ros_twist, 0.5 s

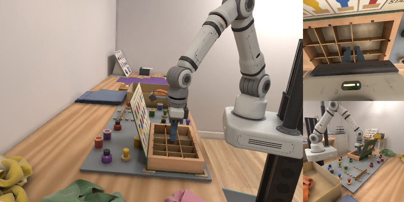R 380 387 56, 0 1 -100, 24 -97 0, 17. Camera 286 1101 402, 24 -93 -29, -96 -27 7

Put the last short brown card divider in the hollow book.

twist: {linear: {x: 0.060, y: -0.087, z: 0.056}, angular: {x: 0.00, y: -0.01, z: 0.50}}
gripper: {position: 0.017}
